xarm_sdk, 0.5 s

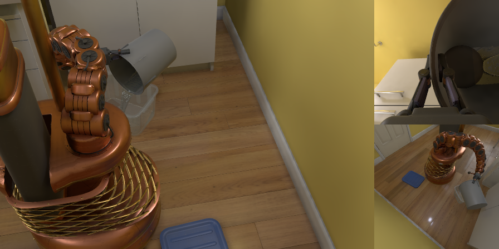R 226 558 447, 100 0 4, 4 4 -100, 5. Camera 222 -1070 1674, 12 67 -73, 98 -18 -1
arm.set_servo_cartesian([226.1, 558.2, 447.0, -87.8, 2.2, -90.2])
arm.set_gripper_position(43)

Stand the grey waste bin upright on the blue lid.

arm.set_servo_cartesian([217.4, 550.5, 448.1, -85.1, 4.2, -89.4])
arm.set_gripper_position(0)
